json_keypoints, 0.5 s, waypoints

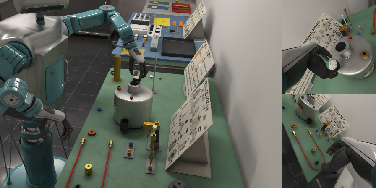R 329 -416 237, 0 0 -100, 87 50 0, 40, tips 15 19 124, 21 74 125, 4 74 125. L 502 198 225, -1 1 -100, -87 49 1, 48, tips 16 -15 124, 24 -78 125, 6 -78 126. Base. Camera 723 -1173 868, -12 87 -48, 98 17 6
{"right": {"points": [329.0, -416.1, 356.8, 303.2, -431.0, 236.8, 355.0, -401.1, 236.8], "thumb": [15.2, 19.4, 124.5], "index": [21.0, 73.9, 125.3], "middle": [4.2, 74.5, 125.1]}, "left": {"points": [503.1, 197.5, 344.5, 472.4, 215.3, 224.9, 531.7, 181.5, 224.1], "thumb": [15.6, -14.8, 123.9], "index": [24.2, -77.9, 125.4], "middle": [5.9, -78.2, 125.8]}, "base": [0.0, 0.0, 0.000]}

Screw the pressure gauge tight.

{"right": {"points": [329.2, -416.0, 356.8, 303.5, -430.8, 236.7, 355.0, -401.1, 236.8], "thumb": [15.2, 19.7, 124.4], "index": [21.0, 73.8, 125.3], "middle": [4.2, 74.4, 125.1]}, "left": {"points": [503.7, 198.4, 331.8, 472.3, 184.6, 211.7, 535.4, 212.3, 211.8], "index": [24.2, -78.1, 125.4], "middle": [5.9, -78.3, 125.8]}}
